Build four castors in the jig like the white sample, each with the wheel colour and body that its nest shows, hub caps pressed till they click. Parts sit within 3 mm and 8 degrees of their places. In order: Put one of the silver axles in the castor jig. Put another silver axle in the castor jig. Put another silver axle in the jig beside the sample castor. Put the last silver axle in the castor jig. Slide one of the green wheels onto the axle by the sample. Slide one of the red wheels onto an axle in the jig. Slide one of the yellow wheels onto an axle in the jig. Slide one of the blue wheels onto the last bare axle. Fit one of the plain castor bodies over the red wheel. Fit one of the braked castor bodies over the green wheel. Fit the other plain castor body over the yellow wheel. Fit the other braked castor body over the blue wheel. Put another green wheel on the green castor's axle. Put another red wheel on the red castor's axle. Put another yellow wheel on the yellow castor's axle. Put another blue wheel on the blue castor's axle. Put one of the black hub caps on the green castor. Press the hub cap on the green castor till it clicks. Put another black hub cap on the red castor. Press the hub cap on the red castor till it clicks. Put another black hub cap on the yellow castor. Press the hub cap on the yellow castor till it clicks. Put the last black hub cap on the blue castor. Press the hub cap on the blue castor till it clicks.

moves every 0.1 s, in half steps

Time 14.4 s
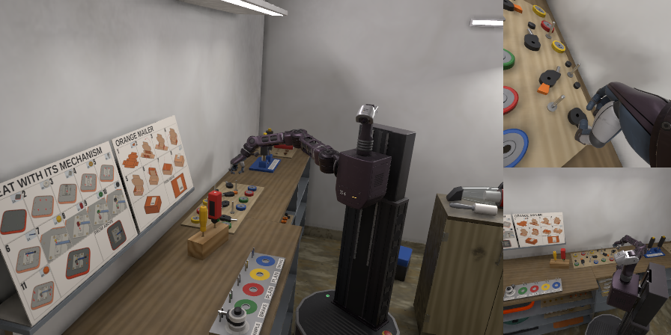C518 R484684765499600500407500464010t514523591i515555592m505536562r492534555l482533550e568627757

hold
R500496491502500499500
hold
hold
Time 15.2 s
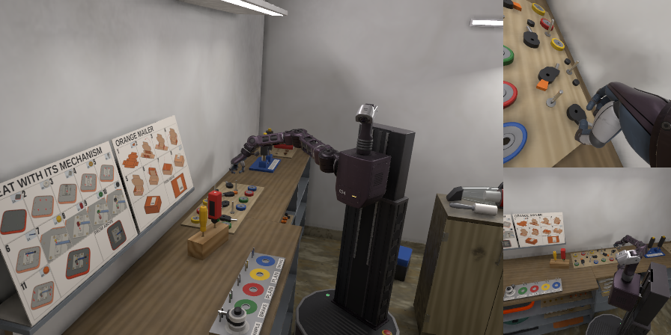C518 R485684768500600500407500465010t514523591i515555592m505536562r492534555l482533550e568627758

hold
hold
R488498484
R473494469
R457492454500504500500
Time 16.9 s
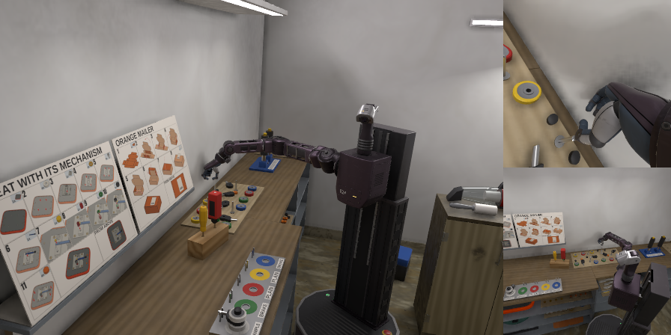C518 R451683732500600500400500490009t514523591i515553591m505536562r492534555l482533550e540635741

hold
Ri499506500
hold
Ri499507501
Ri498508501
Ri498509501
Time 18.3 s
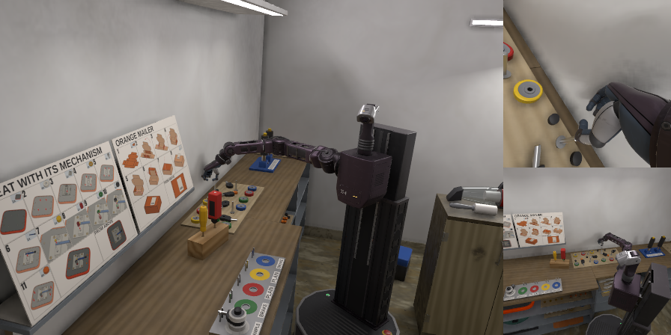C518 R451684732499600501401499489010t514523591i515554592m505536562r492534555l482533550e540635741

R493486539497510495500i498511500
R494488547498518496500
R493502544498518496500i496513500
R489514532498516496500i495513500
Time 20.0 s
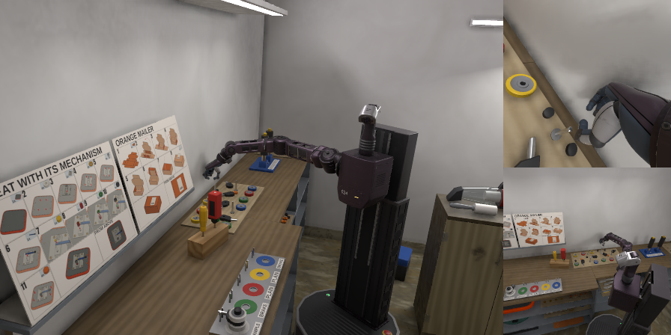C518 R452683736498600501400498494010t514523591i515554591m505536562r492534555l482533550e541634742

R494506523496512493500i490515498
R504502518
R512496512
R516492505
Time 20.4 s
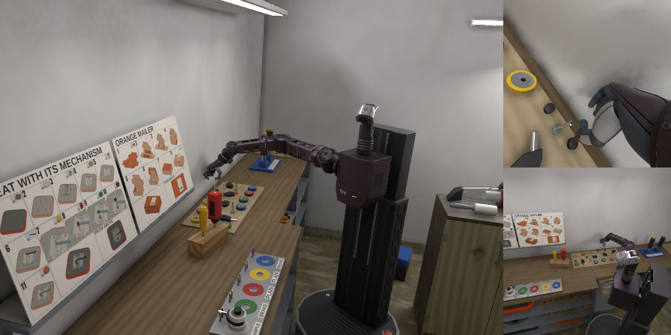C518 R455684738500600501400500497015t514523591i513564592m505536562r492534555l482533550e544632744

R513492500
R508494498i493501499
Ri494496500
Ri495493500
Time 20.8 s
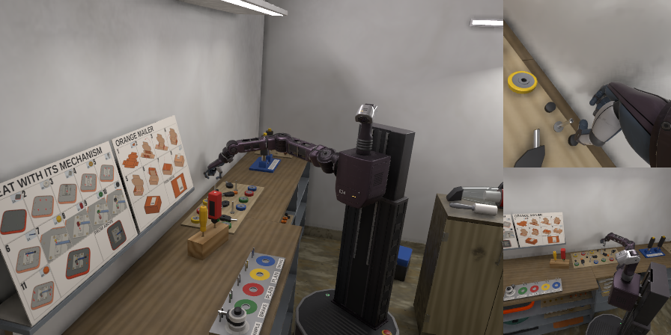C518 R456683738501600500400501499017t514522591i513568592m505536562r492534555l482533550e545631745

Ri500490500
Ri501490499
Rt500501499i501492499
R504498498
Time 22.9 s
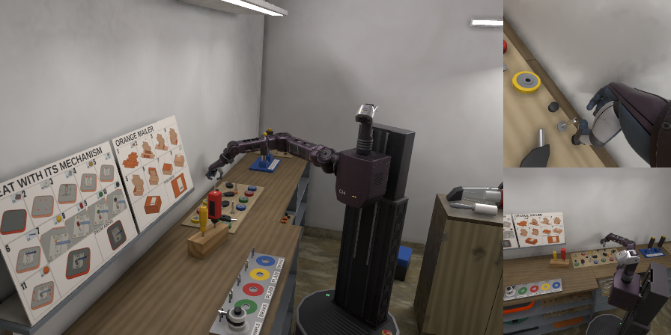C518 R457684737501600500400501499011t514523591i514556592m505536562r492534555l482533550e546630746

R503528496
R501532497
R501532497
R501526497
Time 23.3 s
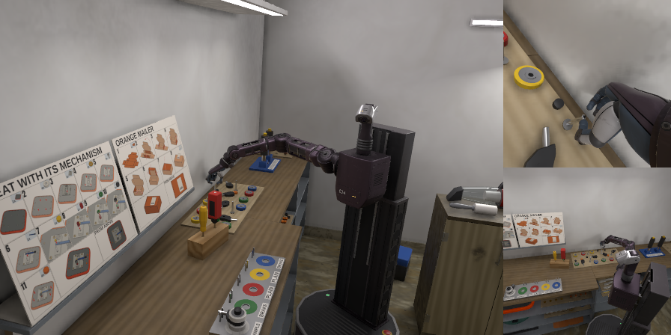C518 R457690736500600499400500499011t514523591i514556592m505536562r492534555l482533550e545631745

R502518499t500505500i501495500
R502508499
R502504499i501495500
Ri500495500
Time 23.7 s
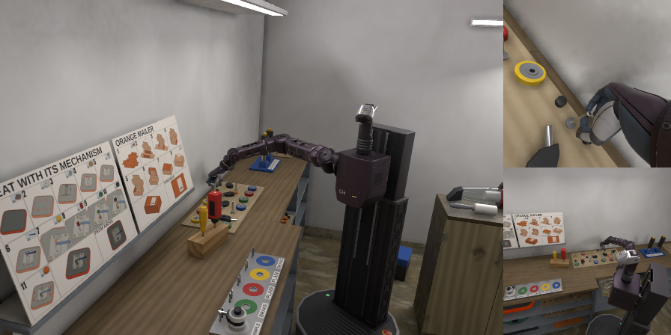C518 R457693736500600499400500499004t514527591i515552592m505536562r492534555l482533550e545632745

Ri500495500
Rt500501500i500495500
Rt500497500i501495500
Ri501495500
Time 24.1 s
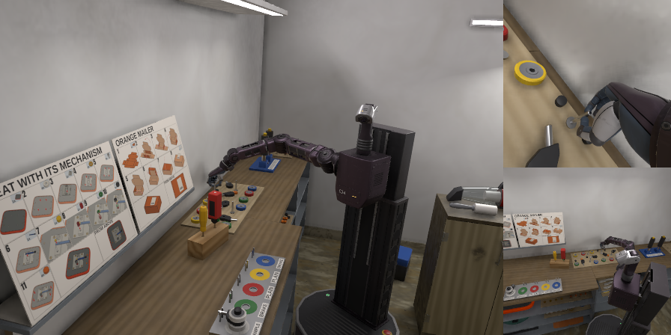C518 R457693736500600499400500499001t514527591i515547592m505536562r492534555l482533550e544632745

Rt500502499i500498499l500500499
Rt500506497i500497497m500500498r500500498l500500498
Rm500500497l501500498
Rt501505499i501497498r500500498l501500498
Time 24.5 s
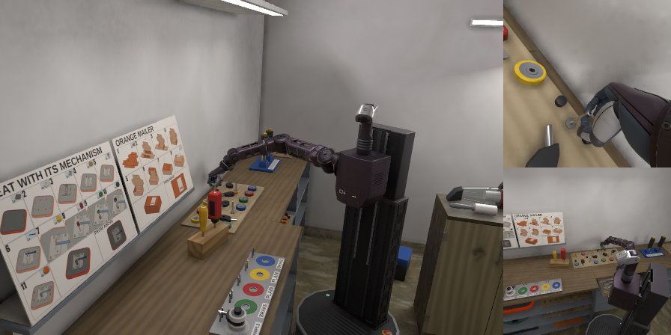C518 R457693736500600499400500499000t514528590i516545591m505536561r492534554l482533549e544632745

R503488496m500500497r500500498l501500498
R504466494m500500497r500500498
R508450476t500503499r500500498l500500498
R517448445500498500500
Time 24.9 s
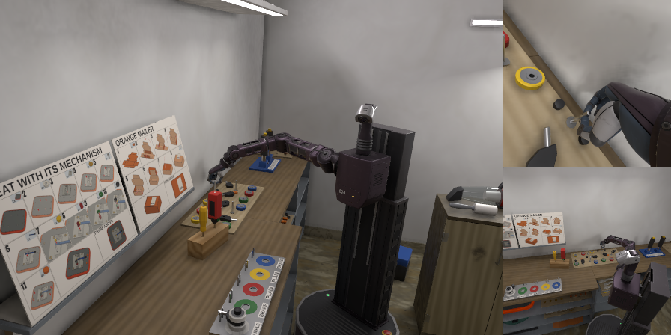C518 R457688735500600500400500499000t515529591i516545591m505536557r492534552l482533547e546630746

R525460416502496499500m500501498r500500498l500501498
R531474400502494499500t501504498i501495498
R534488392500492500500i500495498r500501498
R533494390498490501500m500500499l500501499
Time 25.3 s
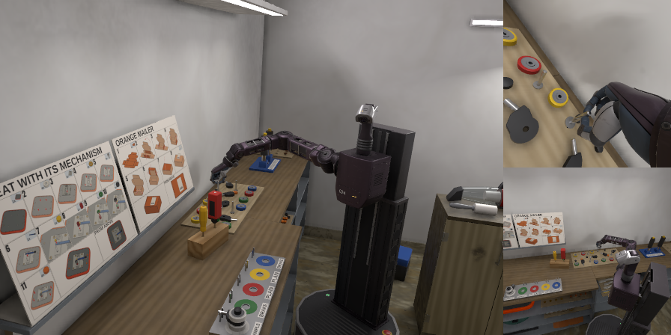C518 R463682716500600501400500495000t514529590i517545592m505537555r492534550l482534545e547628746

R534496387500488500500m500500499
R534494387500488500500
R535496389499488498500
R534496392499488498500
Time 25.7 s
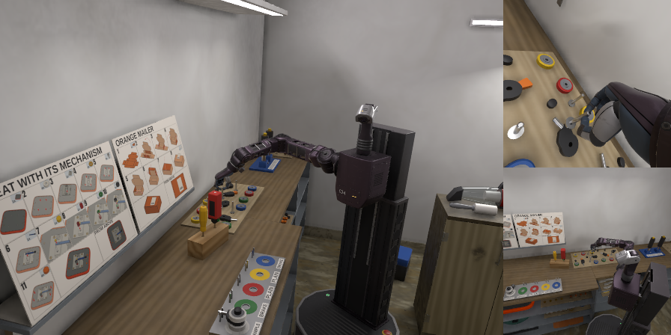C518 R470681693500600501401500487000t514529590i516544592m505537554r492535549l482535544e542632743

R534496392500488500500
R533494390500488500500
R535494389500488500500
R535494389500488500500e458536443
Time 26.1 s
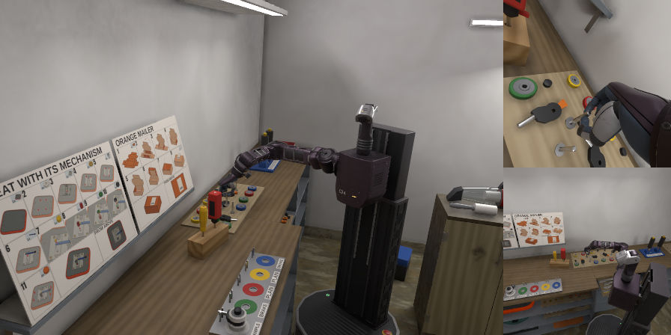C518 R477680671500600501402500479000t515529590i516544592m505537554r492535549l482535544e534640734

R535496389500488500500e458532434
R534496392500488500500e460518433
R535496391498488501500e462502432
R535494389498486501500e462486423
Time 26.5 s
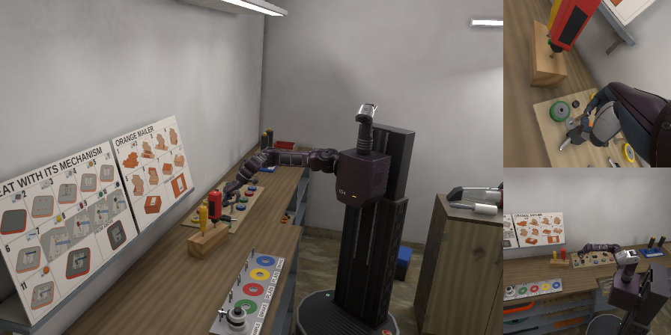C518 R484680648500600500404500470000t515529590i516544592m505537554r492535549l482535544e526644720

R535494389500486500500r500501499e465478419
R534494392500488500500e469476415
R535494391500488500500e474472410
R536494388499488498500e479466408
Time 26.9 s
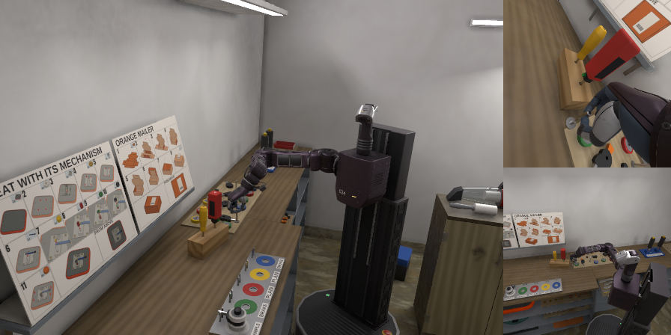C518 R491679625500600501408500462000t515529590i516544592m505537554r492536548l482535544e519639702

R535494391499488498500e485462407
R534494392498488501500
R535496391498488501500
R535496391500488500500
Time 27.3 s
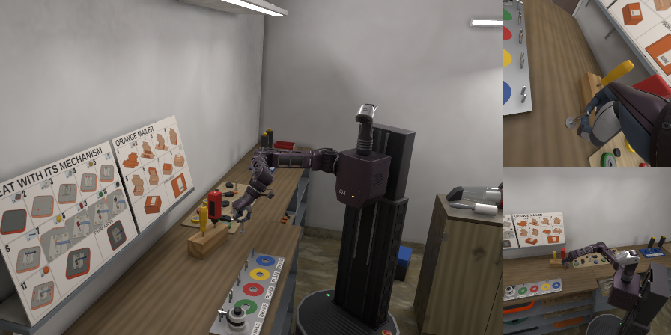C518 R498678602500600500411500454000t515529590i516544592m505537554r492536548l482535544e517635682

R536494393500488500500
R535494391498488501500
R534494394498488501500
R535494391499488503500
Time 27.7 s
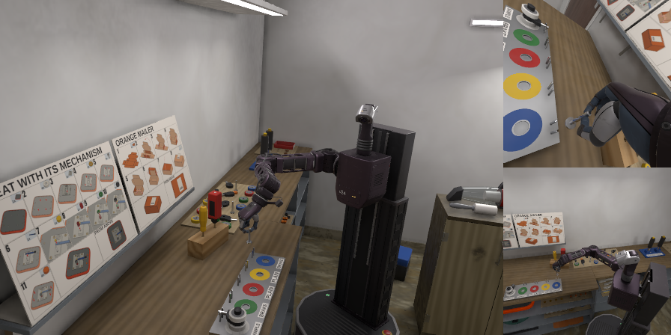C518 R504677580501600501415501447000t515529590i516544592m505537554r492536548l482535544e522635661

R536496393499490503500
R534502398498494501500
R528510412498496501500
R524520426498496501500
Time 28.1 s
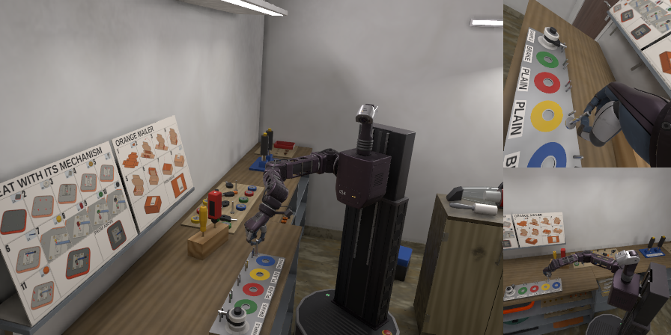C518 R511678559500600501418501442000t515529590i516544592m505537554r492536548l482535544e532636641

R516526447
R510530471
R504524489
R502514499
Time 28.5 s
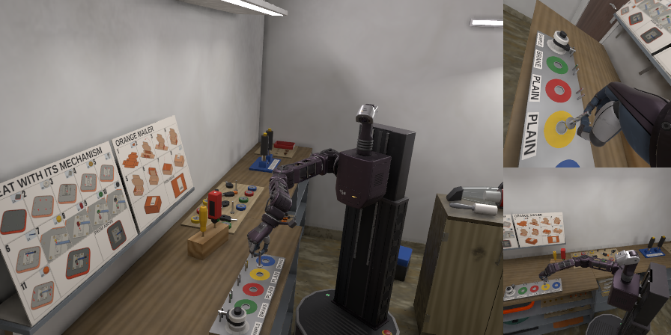C518 R513683551500600500419500441000t515529590i516544592m505537554r492536548l482535544e538639633

Re502454495
Re502452495
Re502452495
Re502452495
Re504452494
R503498501
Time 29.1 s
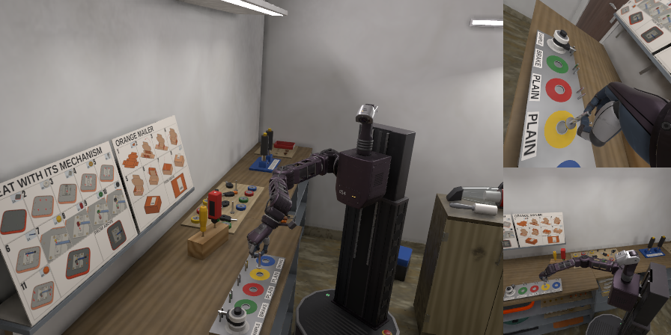C518 R513684551500600500419500441000t515529590i516544592m505537554r492536548l482535544e538640634

R504498503
Re501452497
Re503452496
Re504450494
Re504450494
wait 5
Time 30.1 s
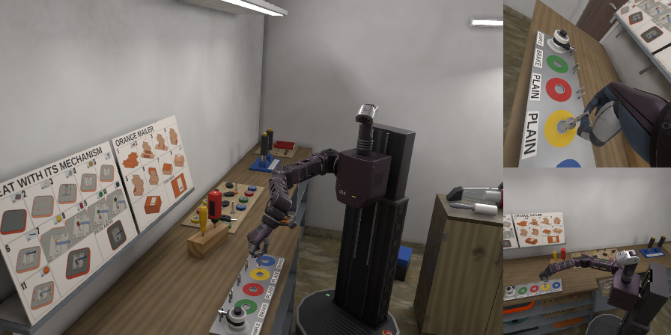C518 R513684552500600500419500441000t515529590i516544592m505537554r492536548l482535544e538640634

R504504500
R507510501
R507516501
R504520500
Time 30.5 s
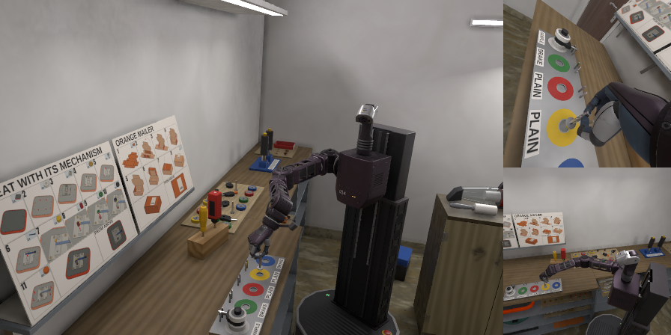C518 R514686552500600500419500441000t515529590i516544592m505537554r492536548l482535544e538641634

R503520501
R503518501t500505498
R502514499
R502510499
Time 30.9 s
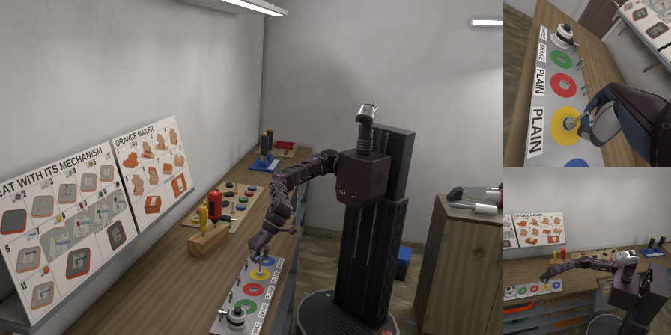C518 R514690552500600500419500441000t514529590i516544592m505537554r492536548l482535544e538643634

R503508501
R501506502
hold
hold
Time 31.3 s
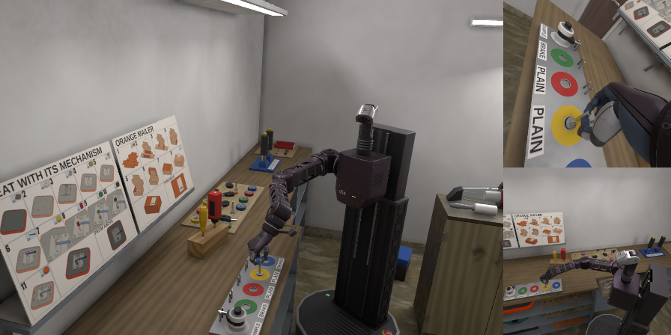C518 R514691552500600500419500441000t514529590i516544592m505537554r492536548l482535544e538644634

hold
Rt500502499i500498499
Rt501500500i500499500
Rt500498500i500502500
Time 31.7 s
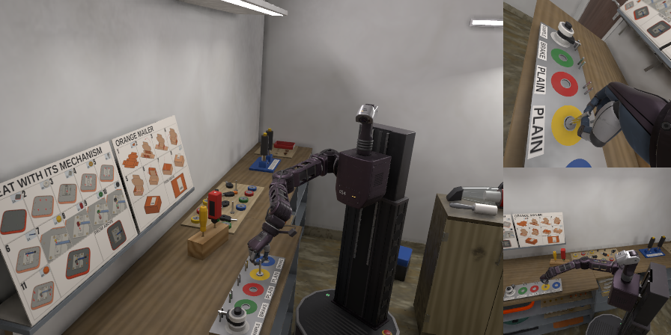C518 R514691552500600500419500441001t514528591i516545592m505537554r492536548l482535544e538644634

Rt500496500i499504500
Rt500492500i499512499m500500502r500500501l500500501
Rr500500503
Rt500497500i499507500m500499506l501498503
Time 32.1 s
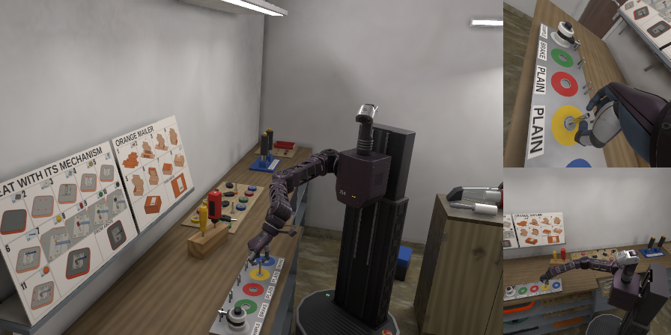C518 R514691552500600500419500441013t514521591i515555591m505537556r492536550l482535545e538644634

Rt500501500m500499506r500500503
R503486501r500498503l500499502
R504466503t500502500r500498503l500500501
R499452521r500499503l500500501
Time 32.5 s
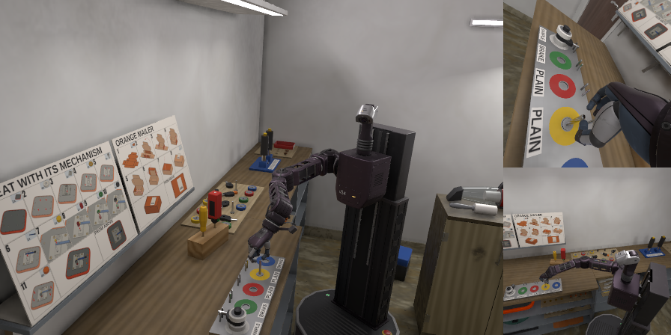C518 R514688552500600500419500441011t514522591i514556592m505536562r492534553l482533547e538642634

R495448549m500500501l500500501e456452546
R490456579l500500501
R487474600l500500502
R485490610
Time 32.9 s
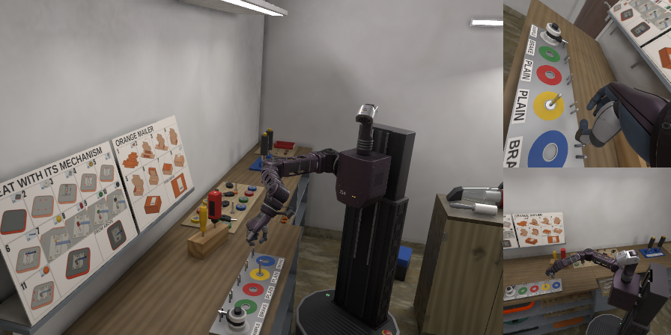C518 R512680569499600500419499441010t514523591i514556592m505536562r492534555l482533549e527636649

R484496613502500499500
R485498614
R485498614
R486500612
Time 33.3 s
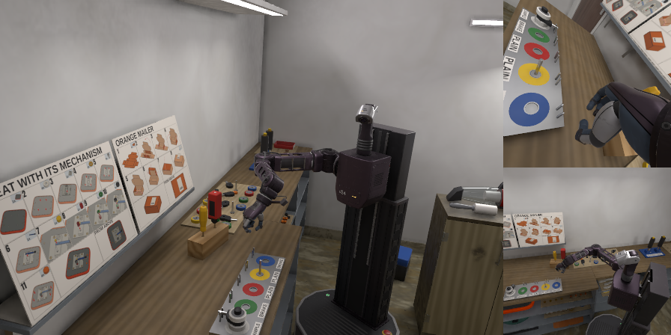C518 R508679592499600500419499441010t514523591i514556592m505536562r492534555l482533550e519636671

R486500612
R486500612
R484498613
R486498612
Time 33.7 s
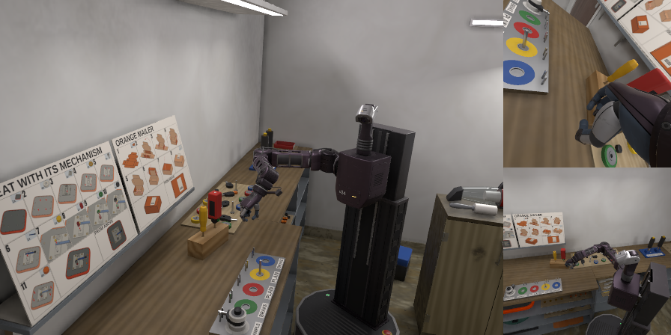C518 R504679615500600500419500441010t514523591i514556592m505536562r492534555l482533550e518637694

R486498612
R486498612
R485498610
R485496610
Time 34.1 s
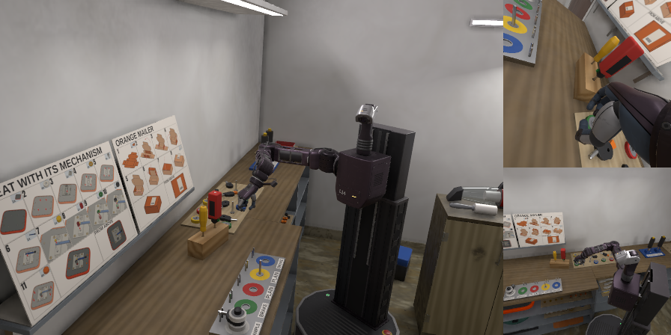C518 R501679636500600500419500441010t514523591i514556592m505536562r492534555l482533550e524637718

R485496610
R485498610
R484498608
R485498610
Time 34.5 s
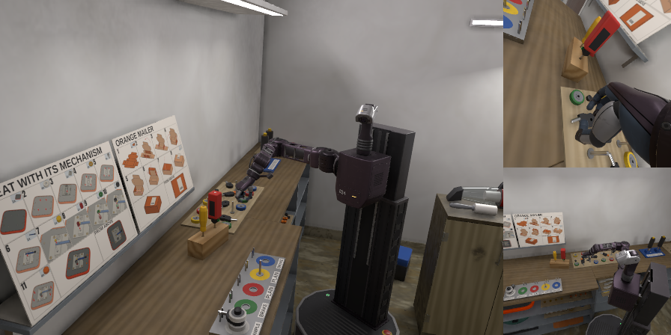C518 R497679662500600500419500441010t514523591i514556592m505536562r492534555l482533550e537635737

R485498610
R485498610
R483498611
R485498610
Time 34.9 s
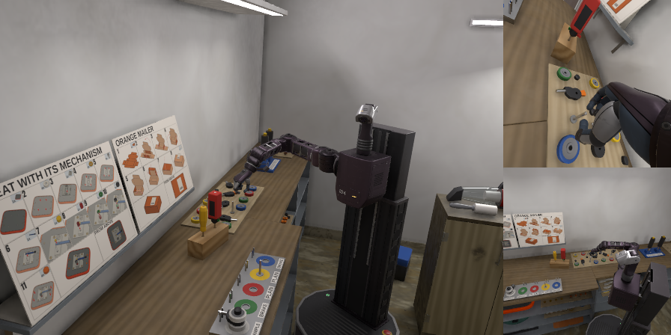C518 R494678685500600500419500441010t514523591i514556592m505536562r492534555l482533550e552632751

R484498608
R484498608
R484498608
R482498609
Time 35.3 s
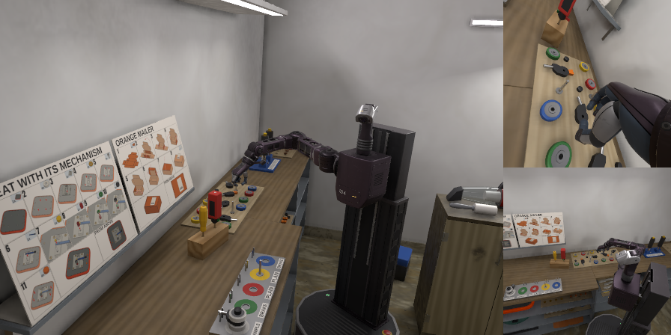C518 R490678708500600500419500441010t514523591i514556592m505536562r492534555l482533550e564630757

R482498609
R484498608
R484498608
R485498605
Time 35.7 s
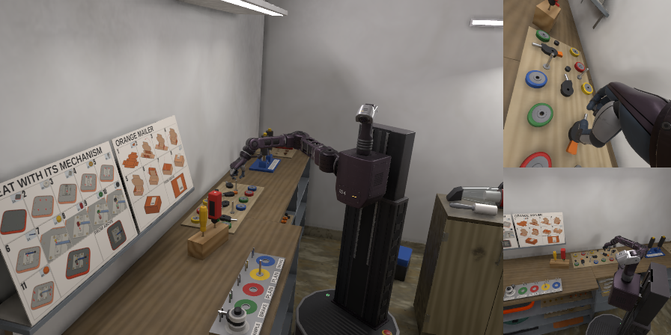C518 R487678731500600500419500441010t514523591i514556592m505536562r492534555l482533550e569631759

R486500603
R487504591
R488508575
R491516554502502499500
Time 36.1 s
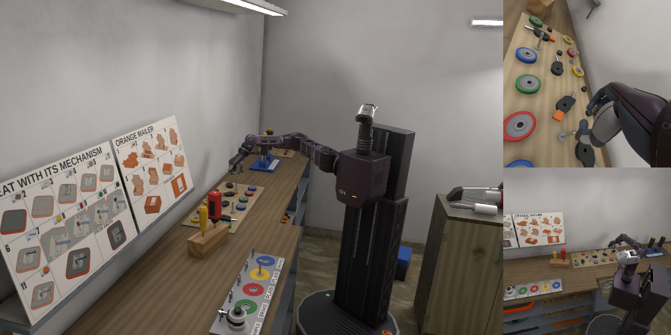C518 R484679749500600500419500441010t514523591i514556592m505536562r492534555l482533550e568633759

R494522529
R497520513
hold
R502504499
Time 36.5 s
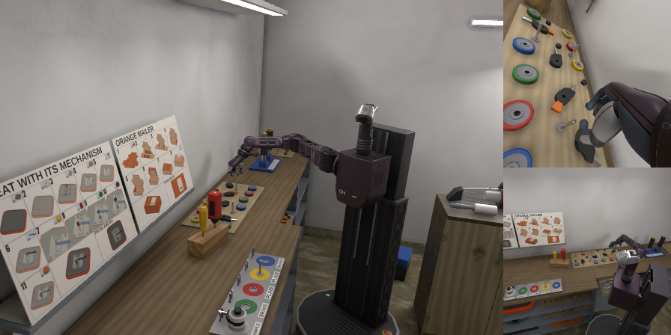C518 R483683752500600500418500442010t514523591i514556592m505536562r492534555l482533550e566634758

hold
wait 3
R500498496
R499498494
hold
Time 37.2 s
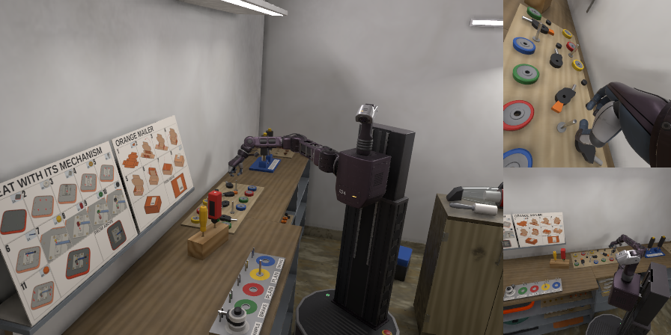C518 R483683752500600500418500442010t514523591i514556592m505536562r492534555l482533550e566634758

hold
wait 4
R504502500
R505508502
R504518500
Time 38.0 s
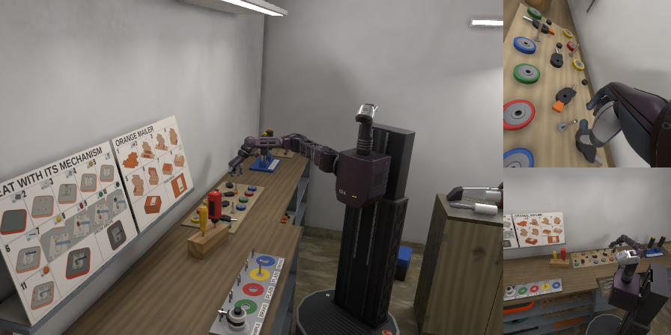C518 R484683752500600500418500442010t514523591i514556592m505536562r492534555l482533550e567634758

R502528499
R501532497
R501532497
R501524497
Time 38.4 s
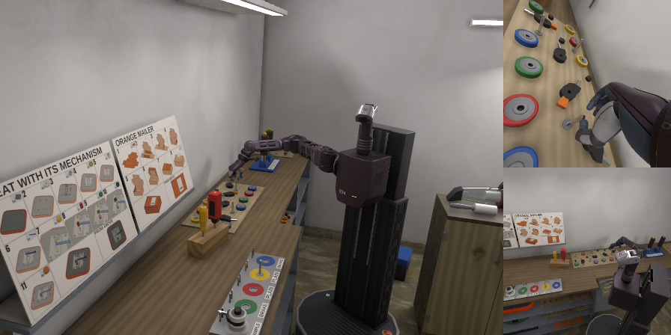C518 R484690752500600500418500442010t514523591i514556592m505536562r492534555l482533550e566636758

R501518497t501504500i501495500
R501510497
R501506497i501494500
Rt500502500i500494500
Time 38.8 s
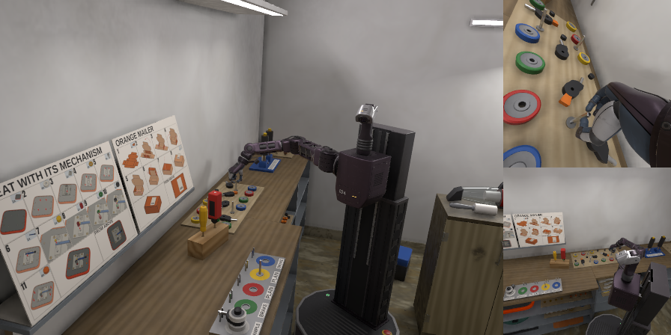C518 R484693752500600500418500442005t515527591i515552592m505536562r492534555l482533550e566637758

Ri501495500
Rt500502500i501494500
Rt500497499i501494499
Rt500500499i500498499
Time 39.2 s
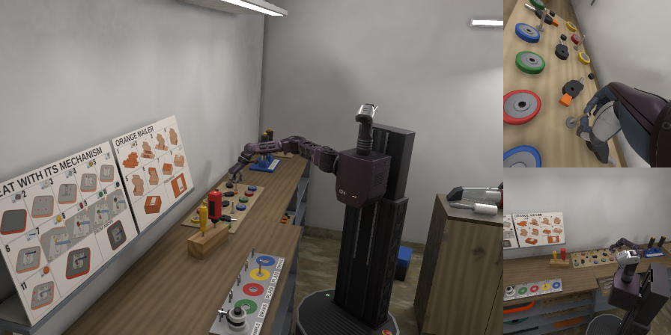C518 R484693752500600500418500442001t515527591i516546592m505536562r492534555l482533550e566637758

Rt500503498i500497498m500500498r500500499l500500499
Ri500500499m500500497r500500497l501500498
Ri500499499
Ri500498499m500500497l500500498
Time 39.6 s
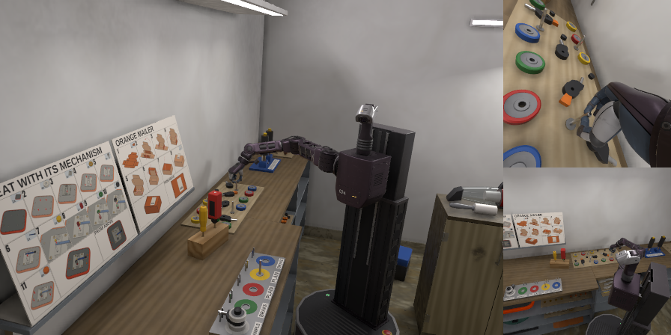C518 R484693752500600500418500442000t515528590i516546592m505536560r492534553l483533548e566637758

R501486497t500503500r500501498
R502466495l500501499
R505452475l500501499
R511450445
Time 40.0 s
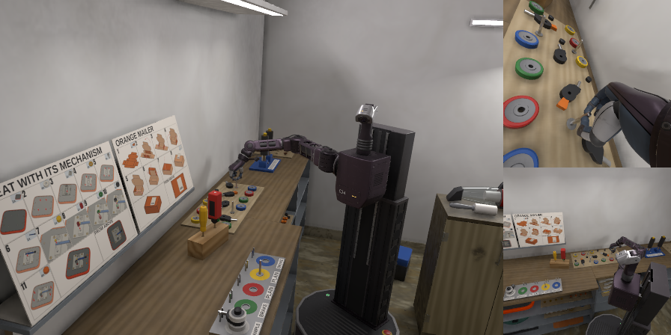C518 R484687751500600500418500442000t514528591i516545592m505536558r492535551l482534547e567635758

R516460416
R520476396i501497498m500501499
R521490389498500501500t501504498i501496498r499500499l500500499
R522496387i501495498m500500498
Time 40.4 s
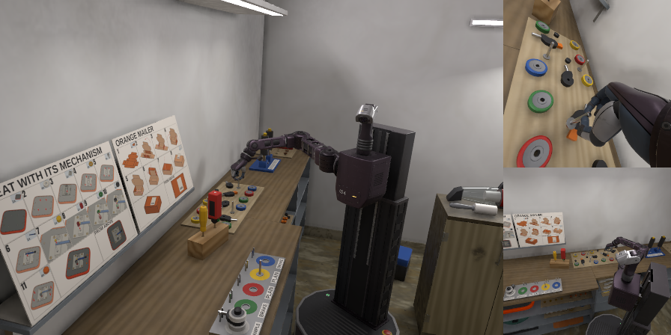C518 R488682734500600501418500442000t514529591i516545592m505537557r492535551l482534546e571630759

R522496387t501505498m500500498r500500498l500500498
R522496387e478490491
R522498387m500500498l500501499e470498488
R524498386i501495497r500501499e461502484
